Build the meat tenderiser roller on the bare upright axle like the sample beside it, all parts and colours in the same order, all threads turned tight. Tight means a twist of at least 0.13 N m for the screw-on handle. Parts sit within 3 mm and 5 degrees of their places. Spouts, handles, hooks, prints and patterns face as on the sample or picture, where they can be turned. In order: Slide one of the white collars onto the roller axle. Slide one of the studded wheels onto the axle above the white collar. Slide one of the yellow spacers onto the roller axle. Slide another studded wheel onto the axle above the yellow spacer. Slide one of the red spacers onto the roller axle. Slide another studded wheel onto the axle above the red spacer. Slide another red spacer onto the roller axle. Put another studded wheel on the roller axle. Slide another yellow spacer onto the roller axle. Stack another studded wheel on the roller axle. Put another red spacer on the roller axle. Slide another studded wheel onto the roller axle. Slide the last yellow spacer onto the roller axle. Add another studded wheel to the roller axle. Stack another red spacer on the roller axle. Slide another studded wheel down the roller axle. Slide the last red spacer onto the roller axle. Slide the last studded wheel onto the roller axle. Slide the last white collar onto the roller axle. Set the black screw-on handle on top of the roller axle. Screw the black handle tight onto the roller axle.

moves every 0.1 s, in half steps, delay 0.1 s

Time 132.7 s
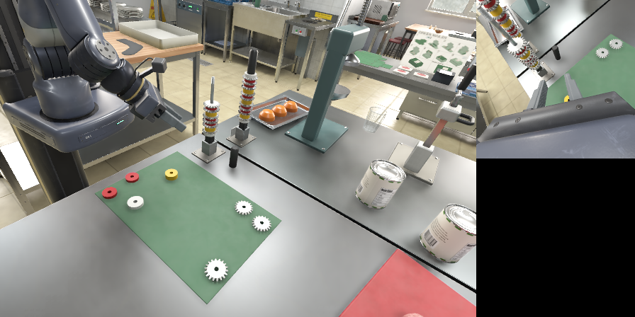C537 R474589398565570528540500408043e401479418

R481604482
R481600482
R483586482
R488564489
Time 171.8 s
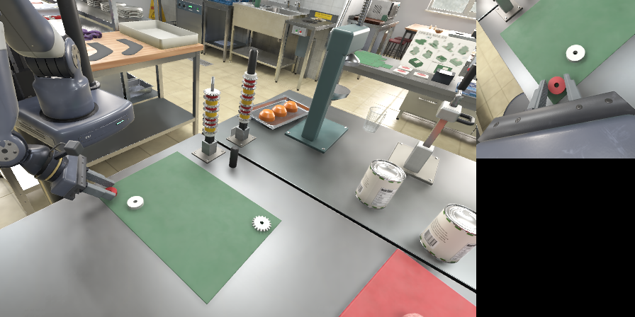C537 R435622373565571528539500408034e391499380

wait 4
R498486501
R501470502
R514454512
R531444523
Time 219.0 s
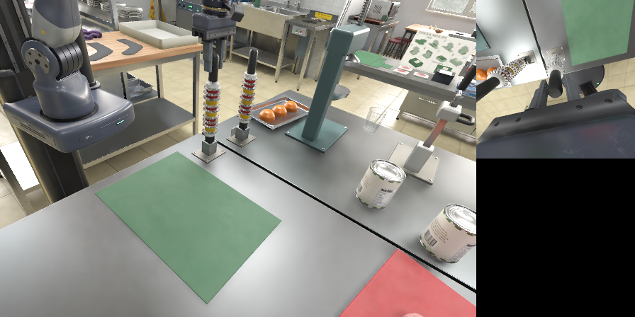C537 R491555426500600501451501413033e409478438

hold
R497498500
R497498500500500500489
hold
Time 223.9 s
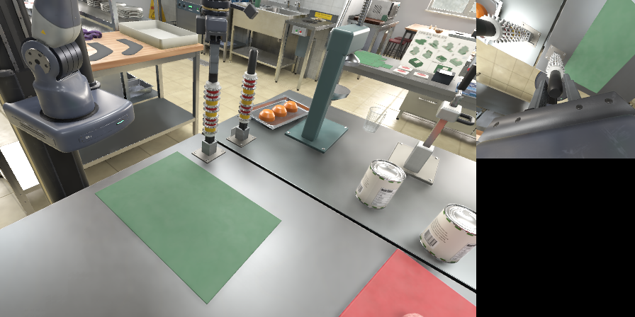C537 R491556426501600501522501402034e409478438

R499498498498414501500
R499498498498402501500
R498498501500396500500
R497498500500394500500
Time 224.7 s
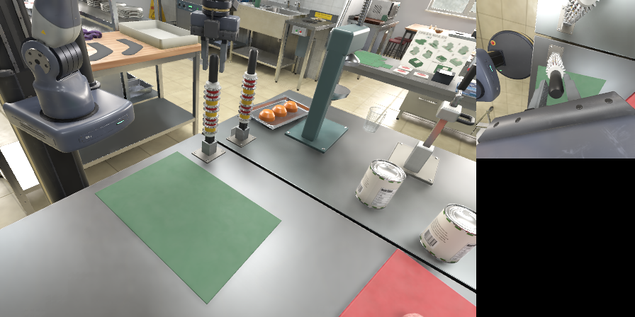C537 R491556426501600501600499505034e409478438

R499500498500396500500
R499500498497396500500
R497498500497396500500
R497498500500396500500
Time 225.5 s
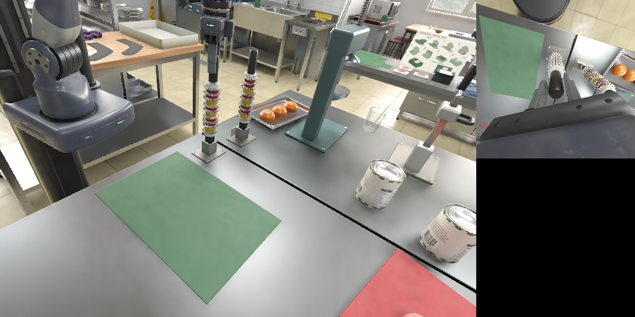C537 R491556426500600501494499600034e409478438

R497498500500396500500
R499498498500396500500
R499500498500394500500
R497500500499396498500
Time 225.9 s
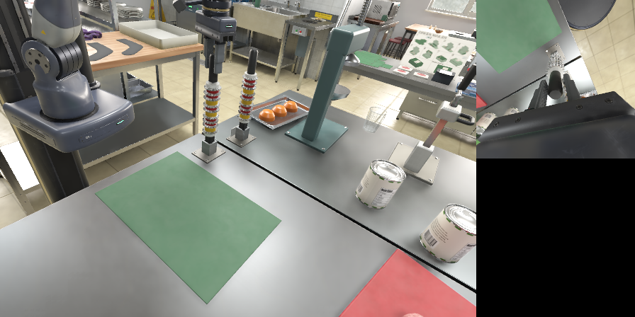C537 R491556426500600501425500566034e409478438

R497498500499396498500
R497498500497394500500
R499498498498394501500
R499500498500394500500
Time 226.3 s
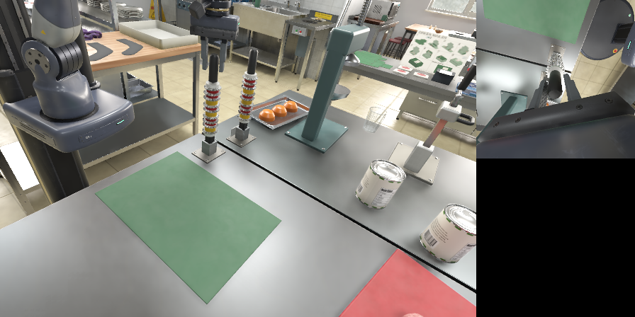C537 R491556426500600500400500493034e409478438

R499500498500396500500
R497498500499398498500
R497498500499406498500
R497498500500426500500
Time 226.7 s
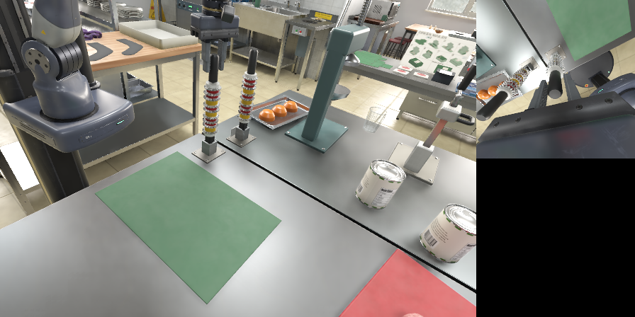C537 R491556426500600501434501425034e409478438

R499498498500456500500
hold
hold
R497500500500500500488
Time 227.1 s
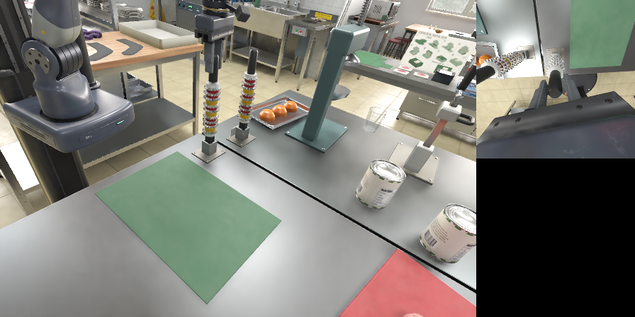C537 R491556426500600501456501410034e409478438

hold
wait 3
R499498498500500500496
hold
hold
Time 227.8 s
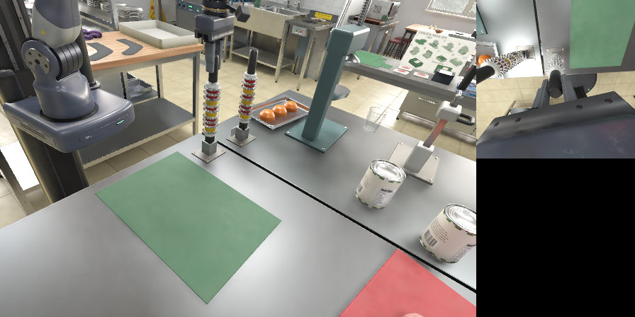C537 R491556426500600501457501410025e409478438

R497498500500532500500
R497498500500564500500
R497498500500586500500
R499498498502598499500
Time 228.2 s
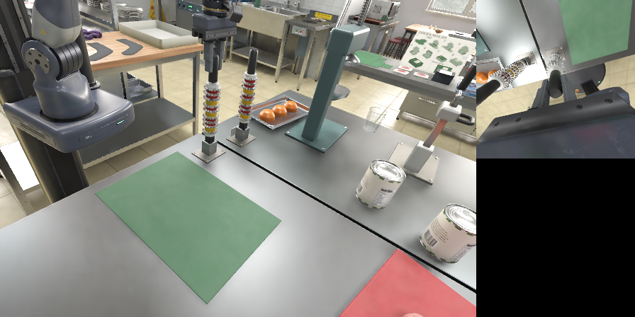C537 R491556426500600501424500435025e409478438

R499498498502604499500
R499498498502606499500
R498498501502606499500
R498498501502604499500
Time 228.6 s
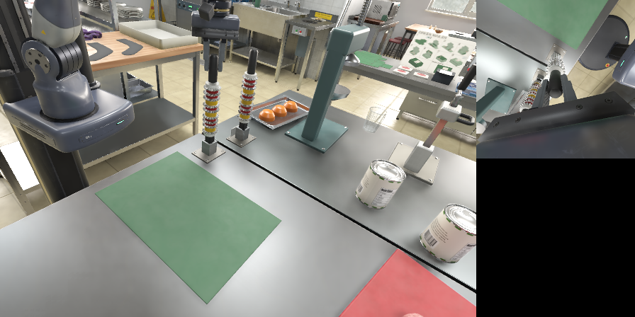C537 R491556426500600500400500507025e409478438

R499498498502604499500
R499498498502606499500
R499500498502604499500
R498500501502604499500
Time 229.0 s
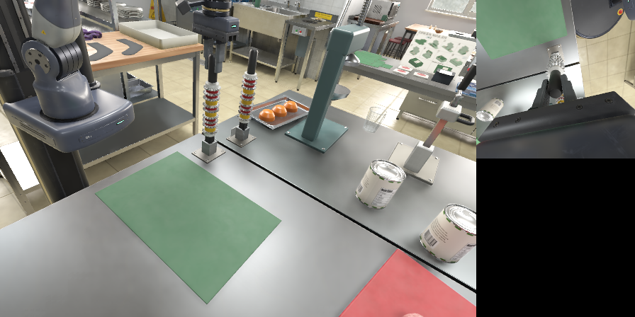C537 R491556426500600500435500576025e409478438

R497500500502606499500
R499500498502606499500
R499500498502606499500
R500500500502606499500
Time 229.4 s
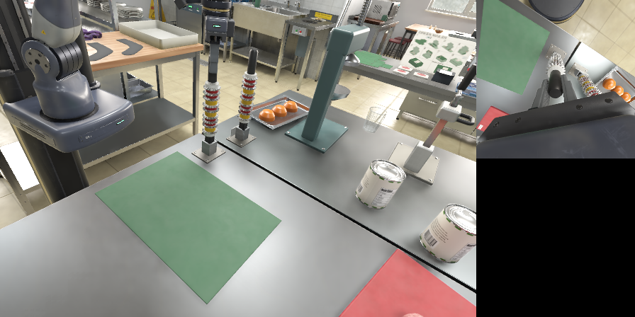C537 R491556426500600501509499600025e409478438

R498500501502604499500
R497500500502606499500
R499498498502606499500
R499498498502606499500
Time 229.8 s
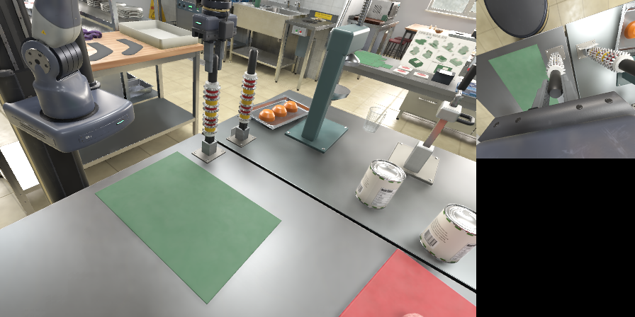C537 R491556426500600501577500564025e409478438

R499498498502606499500
R497498500502604499500
R498498501502604499500
R498498501500606500500
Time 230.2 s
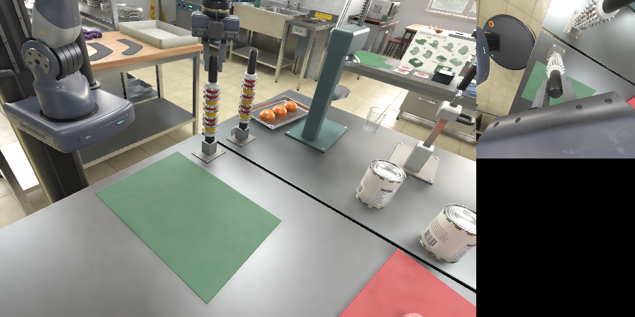C537 R491556426500600501600500491025e409478438

R499498498502606499500
R499498498502606499500
R499498498502606499500
R498498501500602500500
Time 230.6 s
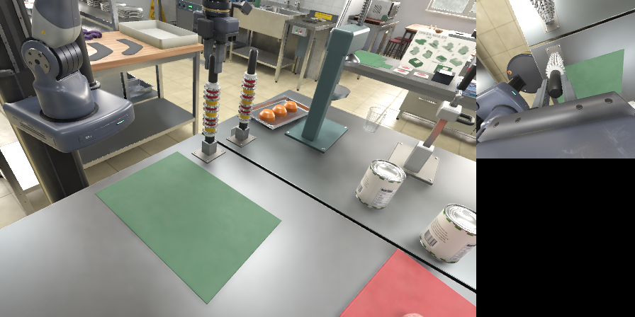C537 R491556426500600501563501422025e409478438

R497498500500592500500
R497498500502576499510
R499498498502544499509
R499500498500514500500
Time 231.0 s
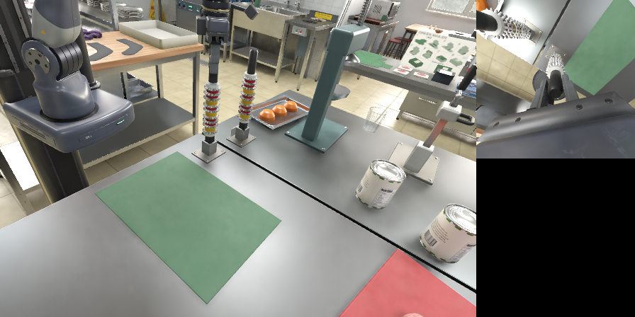C537 R491556426500600501514501401034e409478438

hold
hold
R497498500
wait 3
R497500500499470498500
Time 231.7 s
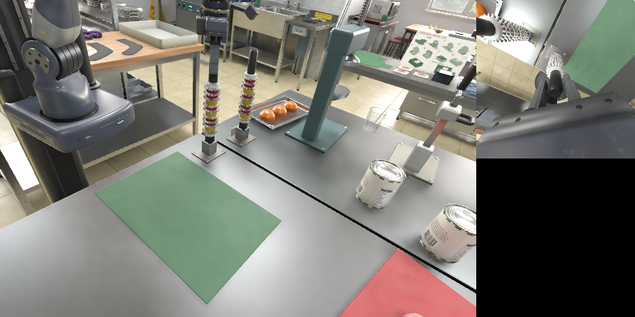C537 R491556426500600501513501401034e409478438

R497500500499436498500
R499498498500414500500
R499498498500402500500
R499498498499398498500
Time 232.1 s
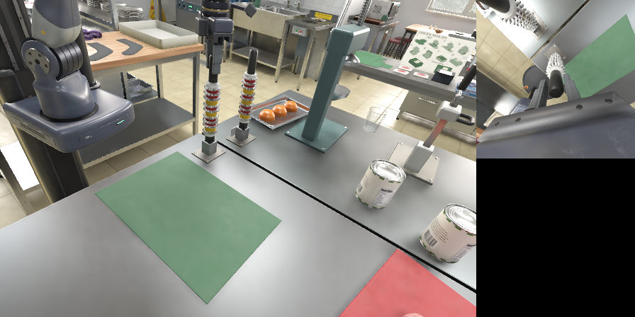C537 R491556426500600501559501420034e409478438

R497498500497396500500
R497500500498394501500
R499500498500396500500
R499498498500396500500
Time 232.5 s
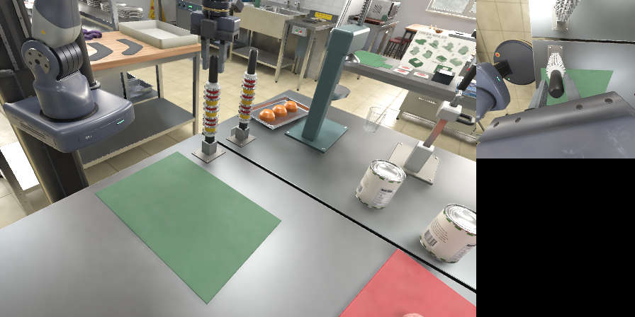C537 R491556426500600501599500485034e409478438

R497498500500394500500
R497500500500394500500
R497500500499394498500
R499498498499394498500
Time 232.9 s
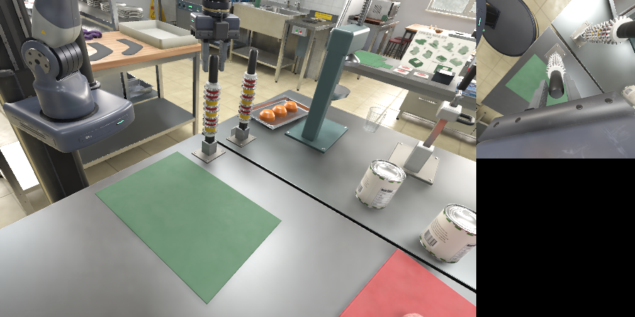C537 R491556426500600501580499560034e409478438

R499498498497394500500
R499500498498394501500
R498500501500396500500
R497498500500396500500
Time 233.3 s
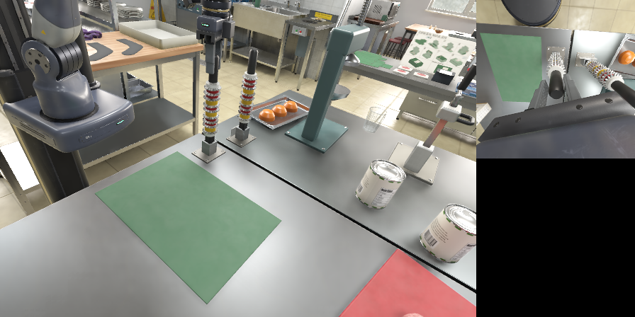C537 R491556426500600501514499599034e409478438

R497498500499394498500
R499498498499394498500
R499498498498396501500
R499500498498396501500
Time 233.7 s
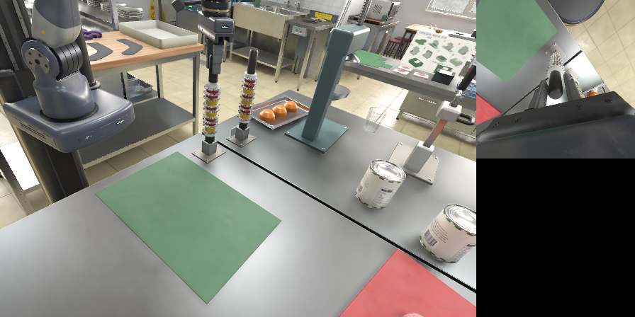C537 R491556426501600501439500579034e409478438

R497500500499394498500
R497498500499394498500
R497498500500394500500
R499500498498396501500
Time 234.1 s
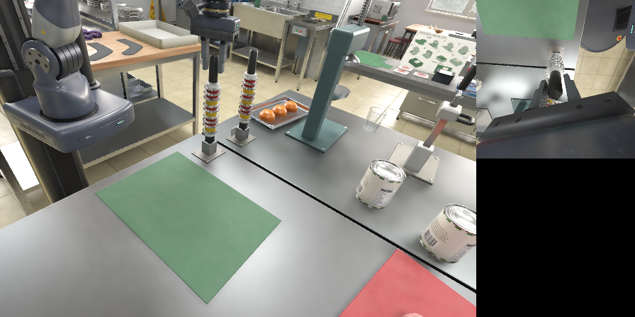C537 R491556426500600501401500512034e409478438

R499500498499396498500
R497498500499394498500
R497498500500396500500
R497498500500408500500
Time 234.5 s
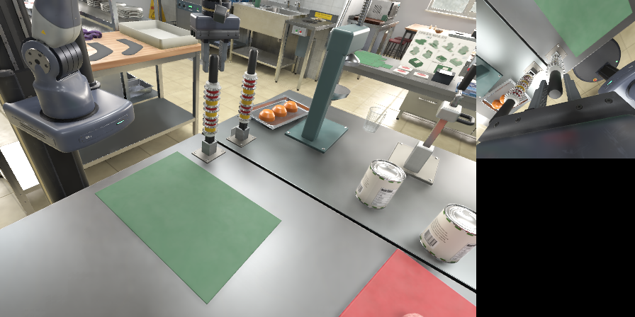C537 R491556426500600501421501438034e409478438

R499498498499424498500
R499498498499456498500
hold
R497500500500498500500
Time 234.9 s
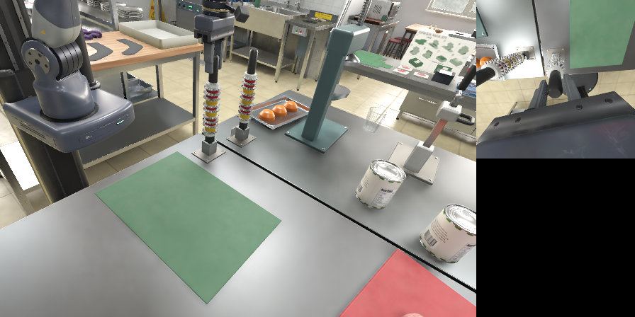C537 R491556426501600501456501410034e409478438

R497500500500500500488
hold
hold
hold
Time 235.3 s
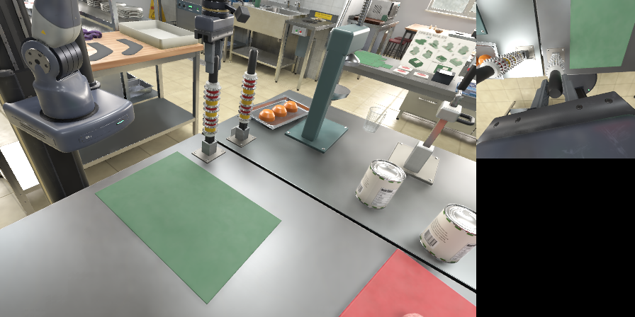C537 R491556426501600501457501410025e409478438

hold
R499498498500500500496
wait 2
R497498500500532500500
R497498500500564500500
R497498500502586499500
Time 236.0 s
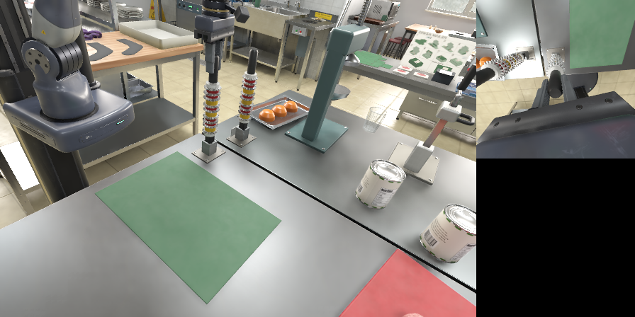C537 R491556426500600500442501418025e409478438

R499498498503598500500
R499498498503604500500
R498498501502606499500
R498498501502604499500
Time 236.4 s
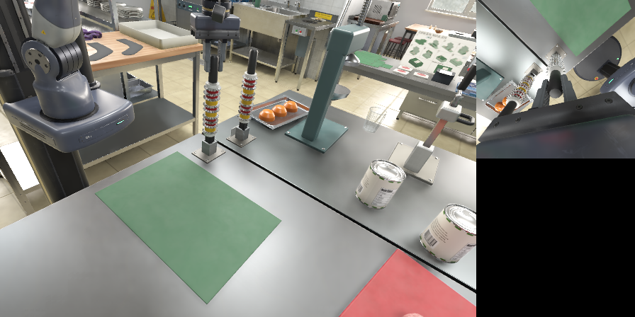C537 R491556426500600500403500478025e409478438

R497498500502604499500
R499498498502606499500
R499498498502606499500
R499498498502606499500
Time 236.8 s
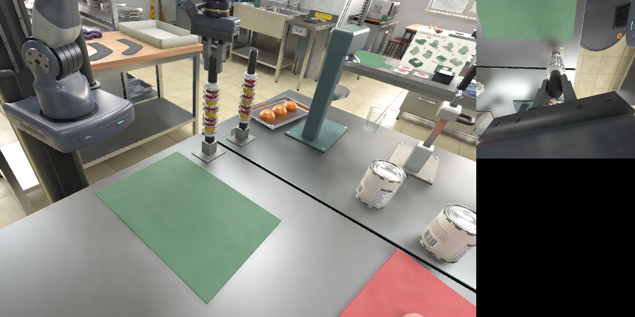C537 R491556426500600500415500553025e409478438

R497498500502606499500
R498498501502606499500
R500498500502604499500
R499498498502604499500
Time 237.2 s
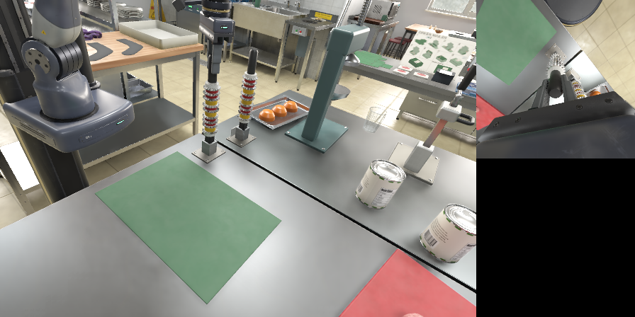C537 R491556426499600500479500598025e410479438

R499498498500606497500
R497498500500606497500
R497498500502606499500
R499498498502606499500
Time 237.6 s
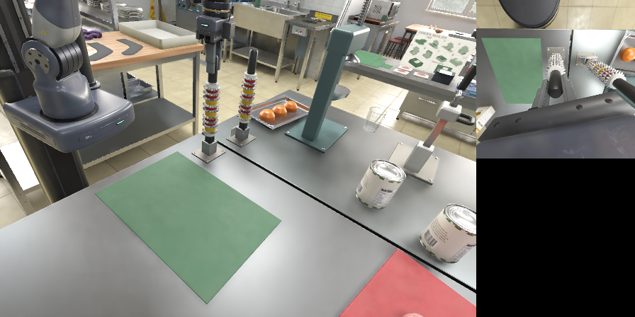C537 R491556426500600501562500578025e409478438

R499498498502606499500
R499498498502604499500
R497498500500606497500
R498498501499604498500
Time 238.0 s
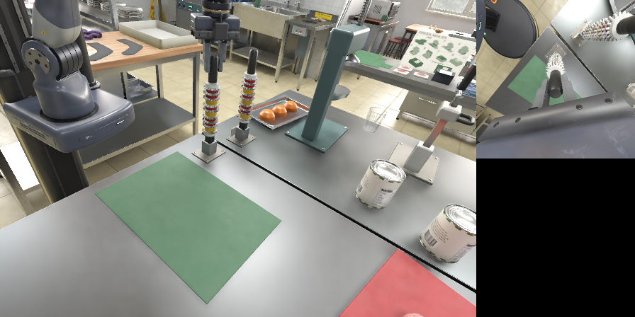C537 R491556426500600501598500520025e409478438

R500498500500606500500
R499498498502606499500
R499498498502604499500
R497498500502606499500
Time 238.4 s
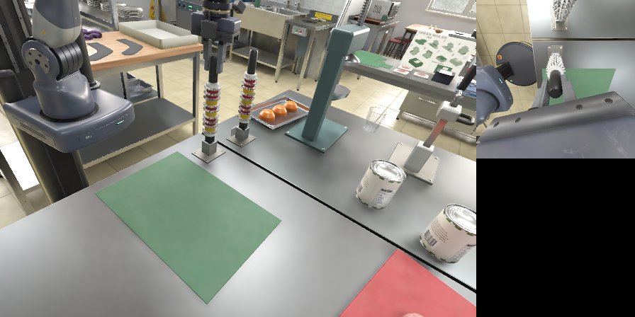C537 R491556426500600501583501444025e409478438

R497498500500602500500
R497498500500592500500
R499498498500574500510
R499498498500544500509
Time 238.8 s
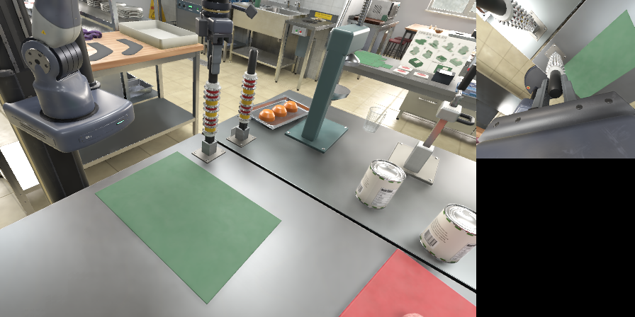C537 R491556426500600501526501403026e409478438

R497500500500516500500
hold
hold
hold
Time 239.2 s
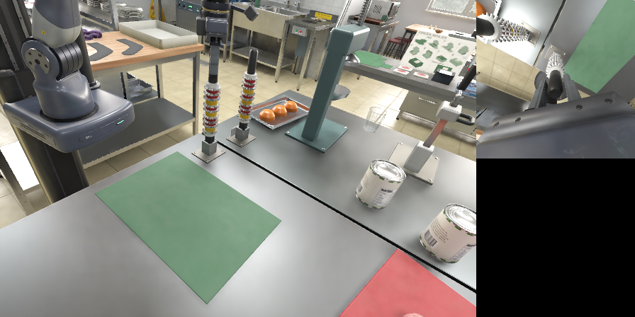C537 R491556426500600501513501401034e409478438

R499498498499468498500
R499498498499434498500
R497498500500412500500
R497500500500400500500
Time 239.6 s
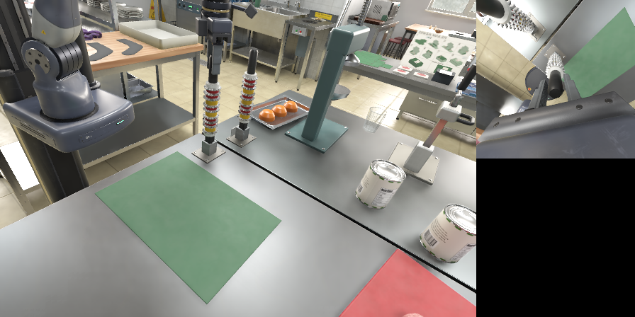C537 R491556426500600500552500415034e409478438

R499500498500394500500
R499498498500394500500
R497498500500394500500
R497498500499394498500
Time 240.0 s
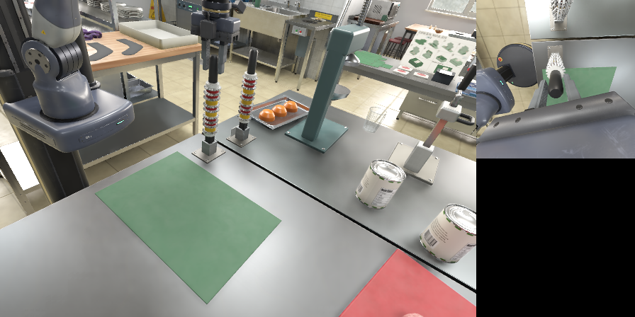C537 R491556426500600501597500477034e409478438

R497500500499392498500
R499500498498392501500
R500498500498392501500
R500498500500392500500
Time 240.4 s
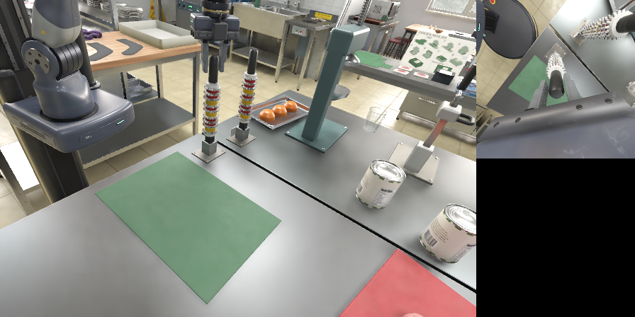C537 R491556426500600500583500555034e409478438

R497498500500394500500
R496500498499394498500
R497500500499392498500
R499498498500392500500
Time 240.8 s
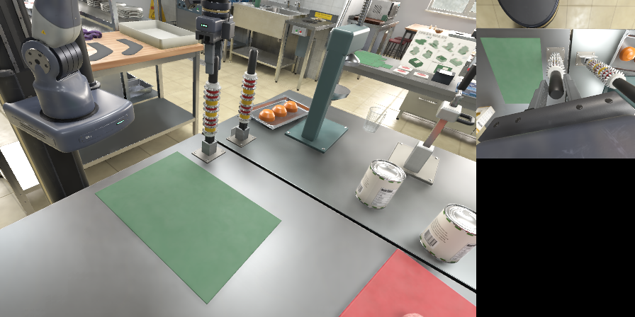C537 R491556426501600501518499598034e409478438

R499498498498392501500
R499500498497392500500
R497500500499392498500
R497498500500392500500
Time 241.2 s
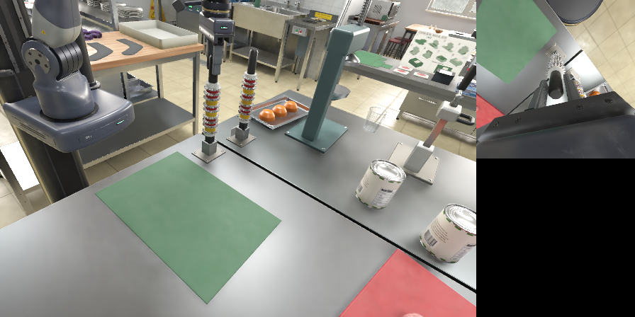C537 R491556426501600501441500581034e409478438

R497498500500394500500
R499498498500394500500
R499498498499406498500
R497500500499424498500
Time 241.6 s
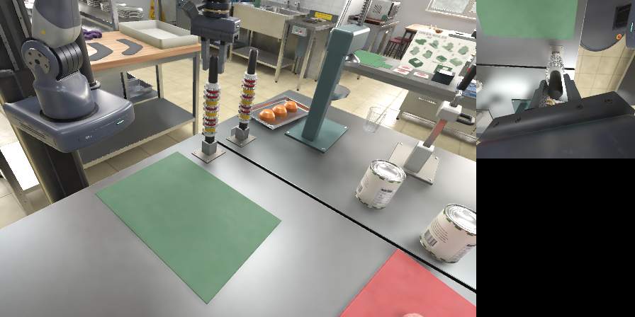C537 R491556426500600501402500518034e409478438

R497500500498456501500
R499498498500484500500
hold
R497498500500500500488
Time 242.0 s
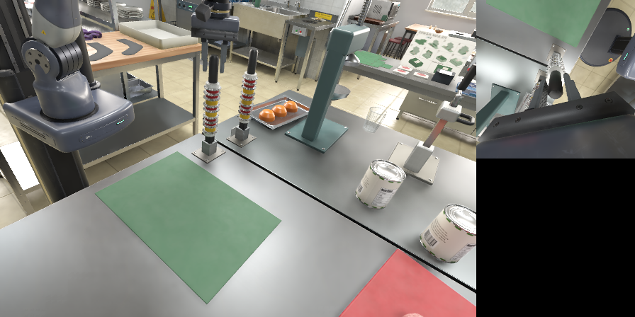C537 R491556426500600501400500497033e409478438

hold
hold
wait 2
R497500500500502500496
hold
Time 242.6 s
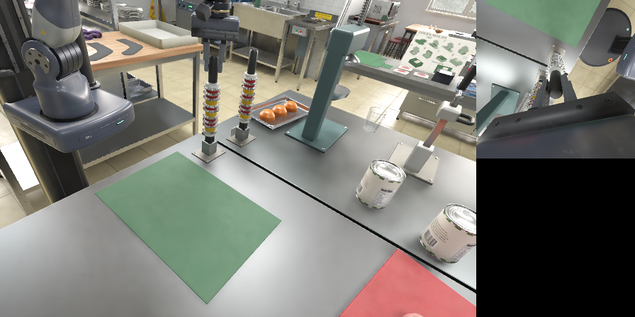C537 R491556426500600501400500498025e409478438

hold
R499500498500522500500
R499500498500544500500
R499500498500560500500
